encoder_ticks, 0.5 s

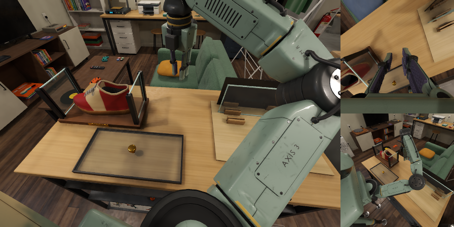R joints 34 113 -61 99 112 -111 -92, 647 154 223, 12 -1 -99, -24 -97 -2, 25. Torso joints 618. Base. Head 21 47. Camera 231 28 468, 64 25 -73, 36 -93 0
2430,3335,1353,3169,3320,781,1005,25,618,0,0,2048,2287,2580

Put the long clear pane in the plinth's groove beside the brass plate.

2573,3343,1316,3088,3360,769,1037,30,617,0,0,2048,2286,2580
